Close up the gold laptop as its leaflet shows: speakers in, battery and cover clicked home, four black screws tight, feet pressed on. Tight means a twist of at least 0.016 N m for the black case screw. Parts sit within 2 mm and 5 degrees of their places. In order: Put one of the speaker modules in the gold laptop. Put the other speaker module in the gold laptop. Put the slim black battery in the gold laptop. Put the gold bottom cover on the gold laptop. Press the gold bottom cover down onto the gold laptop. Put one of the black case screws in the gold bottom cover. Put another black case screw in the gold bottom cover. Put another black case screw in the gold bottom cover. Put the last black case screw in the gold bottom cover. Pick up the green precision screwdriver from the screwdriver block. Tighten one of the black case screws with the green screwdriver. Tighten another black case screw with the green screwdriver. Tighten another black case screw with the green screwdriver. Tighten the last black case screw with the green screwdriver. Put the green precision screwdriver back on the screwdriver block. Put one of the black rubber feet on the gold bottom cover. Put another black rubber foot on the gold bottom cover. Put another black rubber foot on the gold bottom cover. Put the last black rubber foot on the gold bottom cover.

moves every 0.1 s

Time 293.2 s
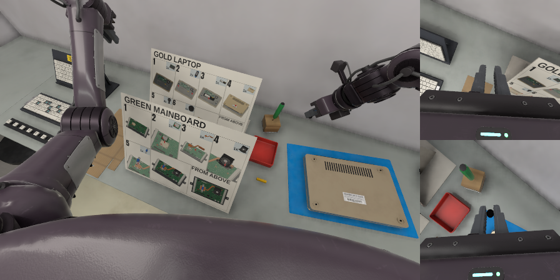C558 R585619349489592538595498531012e625550257 L416584404504590543599500490014e430582310

R515512478502518500500
R514513479502518500500
R513517478501518500500
R512520477501518500500
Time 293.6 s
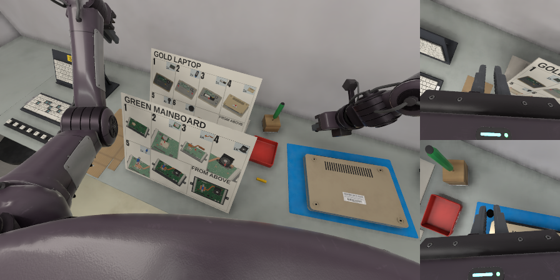C558 R591626339500591542600498503012e628551247 L416584404504590543599500490014e430582310

R510521478502517500500
R508523478502517500500
R507524478502518500500
R507524478502518500500
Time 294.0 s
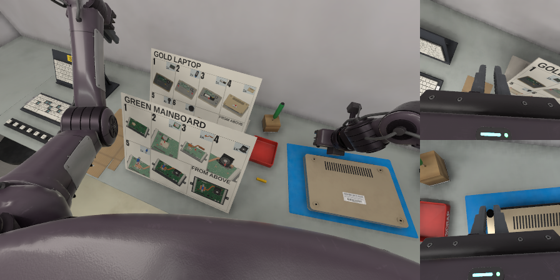C558 R595636330512590543597499476012e629552241 L416584404504590543599500490014e430582310

R506523479502516500500
R506520482502514500500
R504514486501511500500
R502509491500507500500
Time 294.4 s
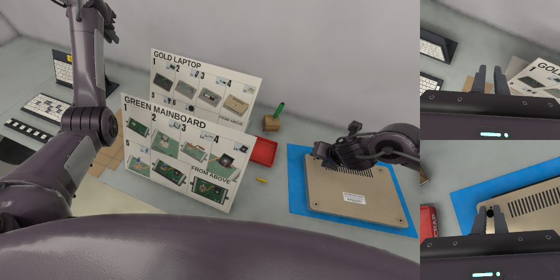C558 R598645323520589542591500458012e629554239 L416584404504590543599500490014e430582310

R501504495500503500500
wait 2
R499499499500500500500
hold
R499500500
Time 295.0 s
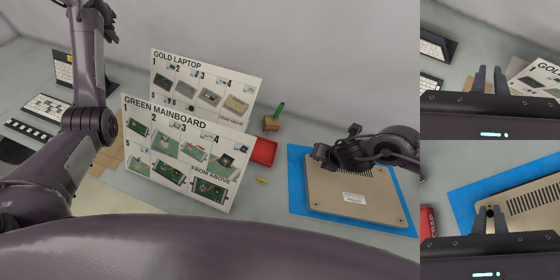C558 R598645322521589541590500456012e629554239 L416584404504590543599500490014e430582310

R501505503
R502510505
R502512506
R503512506
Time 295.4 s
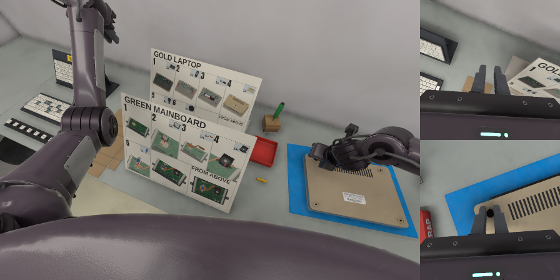C558 R599649325521589541590500456012e629555242 L416584404504590543599500490014e430582310

R501506503
R500501500
hold
hold
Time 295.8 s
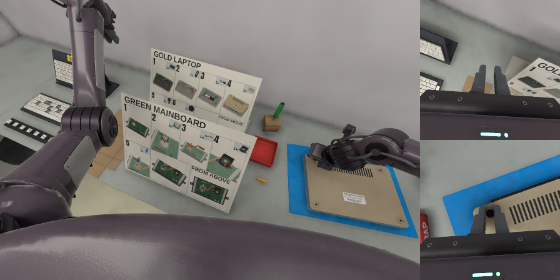C558 R599651326521589541590500456014e628556243 L416584404504590543599500490014e430582310

hold
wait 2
R499499500
R498499500
hold
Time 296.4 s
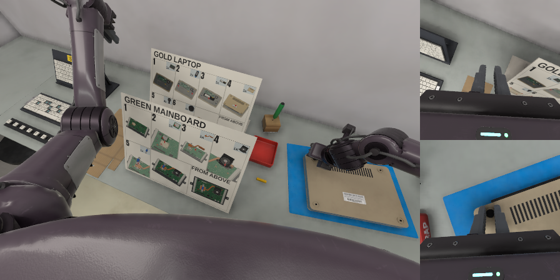C558 R599651326521589541590500456014e628556243 L416584404504590543599500490014e430582310

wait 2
R500500499
R500501499
R499504499
R499505499
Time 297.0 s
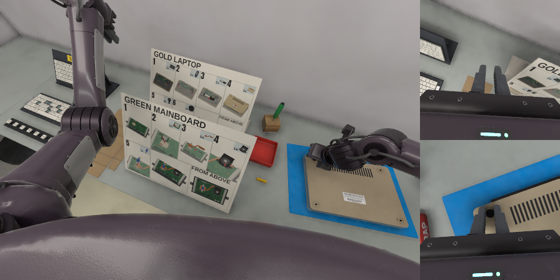C558 R599652326521589541590500456014e628556243 L416584404504590543599500490014e430582310

R499506499
R500509499
hold
hold
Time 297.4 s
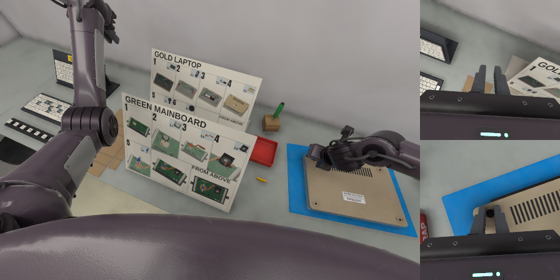C558 R600653327521588542590500456014e629557244 L416584404504590543599500490014e431582311

hold
R499503499
R499499499
R499498499
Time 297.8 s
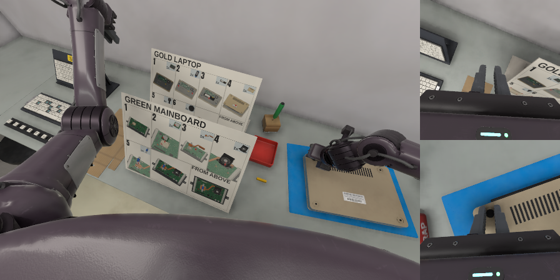C558 R599652326521589541590500456014e628556243 L416585404504590543599500490014e430582310

hold
hold
hold
hold
